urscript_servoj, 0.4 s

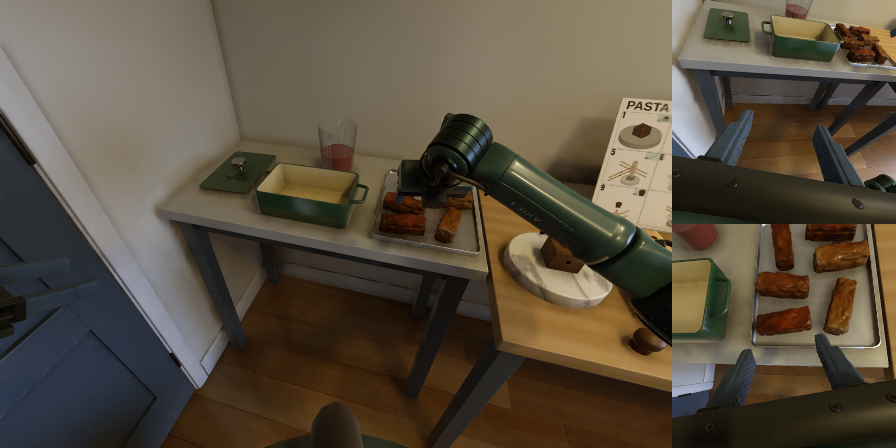R joints 65 33 -57 100 -141 91 55, 589 -163 938, 60 -4 -80, -6 -100 0, 65. L joints -20 37 46 134 83 -75 157, 373 352 960, 76 -43 -49, -50 -87 -1, 65. Torso joints 330. Base. Head 0 40. Camera 112 0 1268, 77 0 -64, 0 -100 0
servoj([1.1265, 0.5731, -0.9866, 1.7494, -2.4550, 1.5871, 0.9582]) # right
rq_move(104) # right
servoj([-0.3549, 0.6491, 0.8092, 2.3416, 1.4506, -1.3033, 2.7370]) # left
rq_move(104) # left
set_torso([0.330])
set_base([0.000, 0.000, 0.0000])
set_head([-0.0008, 0.6966])

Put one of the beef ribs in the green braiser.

servoj([1.1265, 0.5721, -0.9868, 1.7460, -2.4543, 1.5858, 0.9567]) # right
servoj([-0.3536, 0.6507, 0.8064, 2.3401, 1.4495, -1.3028, 2.7378]) # left
set_base([0.096, 0.003, -0.0277])
